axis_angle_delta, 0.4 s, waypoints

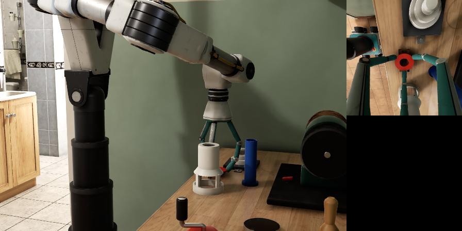R 430 7 21, 0 -1 -100, 86 -51 0, 51, tips 0 -31 198, 28 16 199, -27 16 199. Camera 770 -1193 384, -37 92 -16, 93 37 0

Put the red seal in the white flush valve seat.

position: 1.9 5.2 4.4; gripper: 3.5; thumb: 0.0 1.5 -0.3; index: -2.0 -1.1 -0.6; middle: 1.9 -1.2 -0.6
